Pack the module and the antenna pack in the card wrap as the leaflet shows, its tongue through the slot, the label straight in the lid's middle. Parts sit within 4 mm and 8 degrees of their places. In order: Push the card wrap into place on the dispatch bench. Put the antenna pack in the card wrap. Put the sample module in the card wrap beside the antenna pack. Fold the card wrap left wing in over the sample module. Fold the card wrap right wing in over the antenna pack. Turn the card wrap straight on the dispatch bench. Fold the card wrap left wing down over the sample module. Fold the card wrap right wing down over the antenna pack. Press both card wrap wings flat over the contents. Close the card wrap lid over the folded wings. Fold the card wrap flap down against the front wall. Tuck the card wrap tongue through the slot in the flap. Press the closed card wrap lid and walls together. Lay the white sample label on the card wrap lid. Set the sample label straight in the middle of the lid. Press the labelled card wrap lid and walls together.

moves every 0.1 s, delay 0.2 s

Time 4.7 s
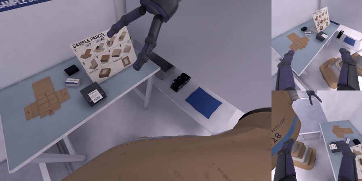C557 R492539308431558457449503586126t500426646i500574647e597502315 L381564239521555581598489481126t500575646i500426647e408539145 E482557

B520513550
B525516562
B528519570
B529520574
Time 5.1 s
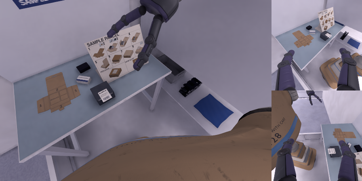C557 R492539308431558457449502586126t500426646i500574647e600502312 L381564239521555581598489482126t500575646i500426647e407539146 E482557

B530520575
B530520573
B527518567
B523516558
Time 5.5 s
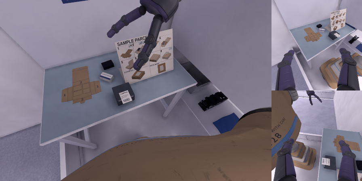C557 R492539308431558457449503586126t500426646i500574647e601502311 L381564238521555581598489482126t500575646i500426647e407539146 E482557

B519513547
B513508531
B507504516
B504501510
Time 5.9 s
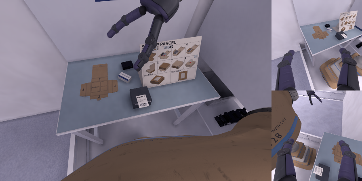C557 R492539308431558457449503586126t500426646i500574647e600502312 L381564238521555581598489482126t500575646i500426647e409539144 E482557

B507500517
B514501530
B522502545
B527502557
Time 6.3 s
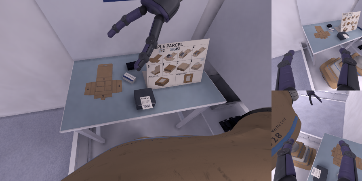C557 R492539308431558457449502586126t500426646i500574647e598503314 L381564239521555581598489481126t500575646i500426647e407539146 E482557

B532502567
B534503571
B535503574
B535503574
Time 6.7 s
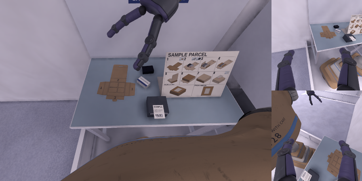C557 R492539308431558457449503586126t500426646i500574647e600502310 L381564239521555581598489482126t500575646i500426647e407539145 E482557

B533503568
B530503562
B524502552
B517501537
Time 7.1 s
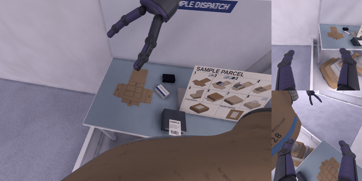C557 R492539308431558457449503586126t500426646i500574647e599502311 L381564238521555581598489482126t500575646i500426647e407539145 E482557

B511501522
hold
hold
hold
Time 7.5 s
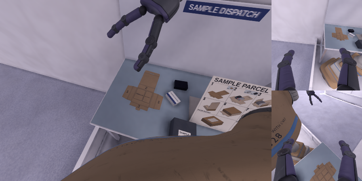C557 R492539307431558457449503586126t500426646i500574647e598502313 L381564238521555581598489482126t500575646i500426647e409539144 E482557

R497510509497507497500 L498499507500505506500t500491500i500510500e484505507 B500500500
R491523519493514494500 L494500515499511513500t500488500i500512500e471502513
R487534527491519491500 L491502522499516518500t500489500i500511500
R487542531490523489500 L490505526499519520500t500492500i500511500
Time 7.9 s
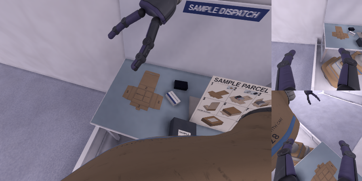C557 R491542311430559460455506589126t500426646i500574647e596503316 L380564240522556580597495477120t500569647i500432647e406540146 E482557

R490546532491525489500 L492506529500520520500t500494500i500511500
R494549530492525488500 L496507531501520519500t500495500i500511500
R498553528492525488500 L499509533502521519500t500494500i500511500
R501555526493525488500 L502512533502522518500t500493500i500504500
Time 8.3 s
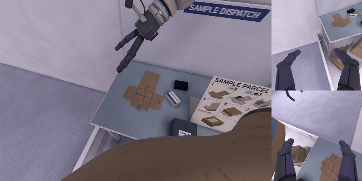C557 R486561323429565474487524596126t500426646i500574647e591507320 L377567251527564572585520451094t500558646i500446647e391536153 E482557

R504556524494525487500e481513510 L505514535503523517500t500492500i500504500
R507557522495524487500e479512509 L508515537504523517500t500492500i500504500
R510557519496524487500e480515509 L512518537505523516500t500502500
R514557516498523487500 L516519536506523515500t500494500i500516499
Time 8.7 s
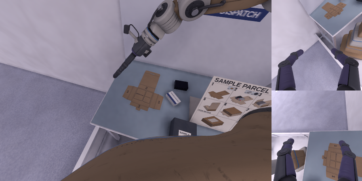C557 R486584335436576490526533591126t500426646i500574647e584513324 L377573266533569564556540428078t500549646i500454647e377532167 E482557

R518559513499523487500 L521523537507525514500t500498500i500501500
R520558510500523487500 L524524537508524513500t500497500
R522556507501522487500 L530526536508524511500t500499500i500494500
R524556504503521487500 L535527535509525511500
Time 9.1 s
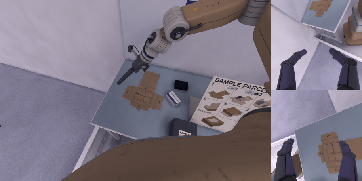C557 R491609342450587506559529575126t500426646i500574647e576521328 L384583282540572558519555419067t500545647i500461647e367533184 E482557

R528556501504521487500 L540530534510525510500
R529554498506520487500e478536502 L544530532511524509500
R527546495507517489500e479535499 L547529527511522507500
R523537493507514491500e481529498 L550528524512521506500
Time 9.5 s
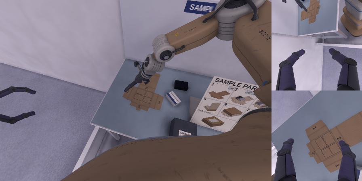C557 R502634344472594521583513554126t500426646i500574647e567532330 L399595297549571551481565427070t500544647i500457647e362538203 E482557

R515521495505508494500 L553527521512520505500
L554526517512519504500
L549521513511516502500
L539515508508512501500
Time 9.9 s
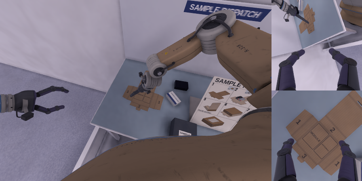C557 R510647343486594531591500540126t500426646i500574647e560543329 L420608307558568545455573449070t500544647i500457647e362546221 E482557

L524508504505507501500
L511503501503503501500
L504500500
R501499499 L502499499
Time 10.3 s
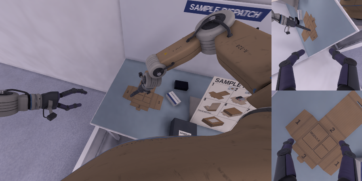C557 R510647342486594531591500540126t500426646i500574647e560543329 L433614311564565542446576464070t500544647i500457647e366554232 E482557

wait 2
L501498499
hold
R502498499 L501497499
R503498498 L502497498
R502498498500501500500 L502497498
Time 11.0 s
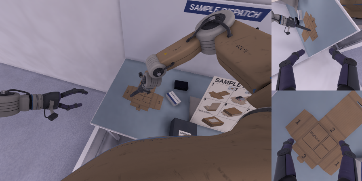C557 R510647343486594531591500541126t500426646i500574647e560544329 L434614311564564542446577464070t500544647i500457647e366554232 E482557

hold
hold
hold
Rt500497498i500504498
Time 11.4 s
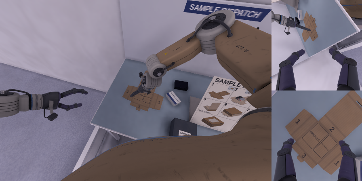C557 R510647342487594532592500540126t500426646i500574647e560543329 L434613311564564542446577464070t500544647i500457647e366554232 E482557

Rt500488493i500512494
Rt500480486i500521487
Rt500478484i500523485
Rt500485487i500518487
hold
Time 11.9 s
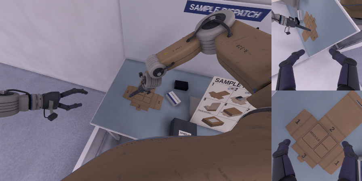C557 R510647342487594531592500540126t500414639i500585641e560543329 L434613311564564542446577464070t500544647i500457647e366554232 E482557

Ri500504497
Rt500499499
R502500500t500502503i500496503
R503506499t500503502
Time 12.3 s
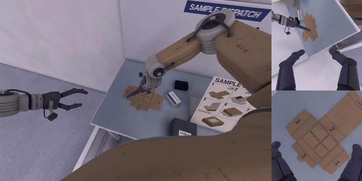C557 R510647342487594531592500540126t500400627i500603628e560543329 L434613311564564542446577464070t500544647i500457647e366554232 E482557

R505513499t500502502i500498501e503515498
R505518499t500503502i500496503e507522497
R505519499500501501500t500500501i500499500
R504519499
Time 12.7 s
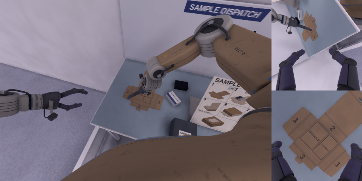C557 R511651342487594532592499540126t500402629i500599631e560546329 L434613311564564542446577464070t500544647i500457647e366554232 E482557

R503519499t500499499i500501499
R501516499
R501514498
R500507498
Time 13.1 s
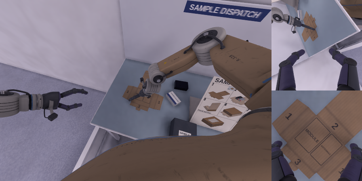C557 R512659342487594531592500539126t500402630i500598632e561554327 L434613311564564542446576464070t500544647i500457647e366554232 E482557

R499502496500499500500
R496500493500498500500
R493500489500497500500
R488500484500495501500i500498501
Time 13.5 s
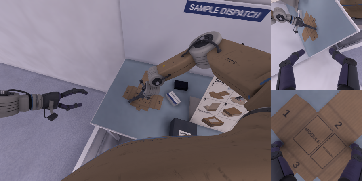C557 R511662342487594532592500540126t500402629i500599631e560557327 L434613311564564543446577464070t500544647i500457647e366554232 E482557

R484500479500493501500t500501501
R481500476500492500500
R480500475499492500500
R480500475499492500500
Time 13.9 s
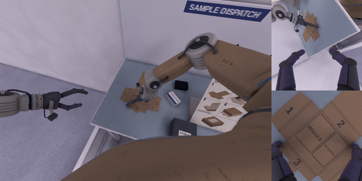C557 R506662335484594531589500547126t500402629i500599631e557557326 L434613311564564542446576464070t500544647i500457647e366554232 E482557

R481500475499492501500i500498502
R480501474499492501500i500497502
R481501474500492501500
R481500475500492501500i500498502
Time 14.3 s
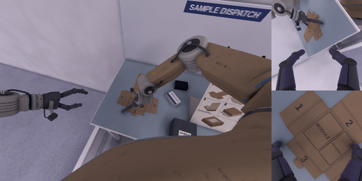C557 R498662326481594529583499556126t500402629i500601630e550559324 L434614311564564542446577464070t500544647i500457647e366554232 E482557

R481500475499492500500t500503502i500495503
R484501479499493500500t500501500i500497502
R488500484500495501500t500499500
R494495489500497501500i500497502
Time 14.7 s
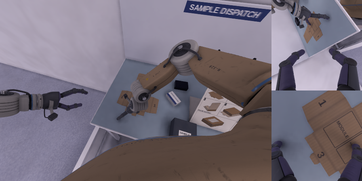C557 R490662317478594526576499565126t500403630i500600630e543560321 L434614311564564542446577464070t500544647i500457647e366554232 E482557

R498486494
R500473499i500497502
R501462500i500499500
R501459500t500501500i500501500
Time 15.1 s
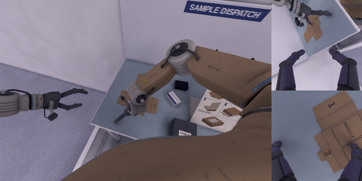C557 R488658313477594526574500568126t500401630i500598632e540560321 L434613311564564542446577464070t500544647i500457647e366554232 E482557

R501462499
R501474499i500501499
R501487499
R501495499
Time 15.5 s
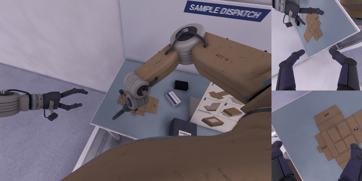C557 R487643313476594526574500568126t500402630i500598632e541550324 L434613311564564542446577464070t500544647i500457647e366554232 E482557

hold
hold
hold
Rt500502502i500499501
Rt500508507i500492506
